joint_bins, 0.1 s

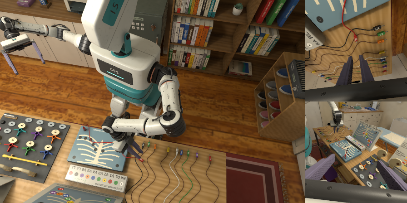R joints 139 115 -101 98 -43 100 -54, 309 -431 353, 42 79 -44, 88 -47 0, 128. L joints 113 31 -124 117 -87 94 -8, 381 266 125, -1 54 -84, -100 -4 -2, 20. Torso joints 319. Base. Camera 639 459 1145, -48 -24 -84, -47 88 2

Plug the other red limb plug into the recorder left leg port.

128 128 128 128 128 128 128 255 128 128 128 129 128 128 128 39 128 128 128 128
